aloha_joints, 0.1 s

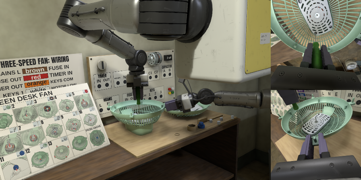R joints -11 37 -24 123 -143 19 -10, 404 -156 133, 73 63 -26, 65 -76 0, 16. L joints 97 7 -119 96 95 -61 46, 466 -28 195, 0 1 -100, -63 -77 -1, 19. Torso joints 433. Base. Camera -314 591 431, 77 -60 -20, -62 -78 -6
[1.697, 0.127, -2.082, 1.678, 1.652, -1.073, 0.811, 0.21, -0.194, 0.648, -0.427, 2.139, -2.495, 0.338, -0.174, 0.17, 0.433, 0.000, 0.000, 0.000]

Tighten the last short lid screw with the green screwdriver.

[1.698, 0.132, -2.073, 1.687, 1.650, -1.072, 0.275, 0.12, -0.198, 0.643, -0.414, 2.155, -2.501, 0.357, -0.166, 0.09, 0.428, 0.000, 0.000, 0.000]
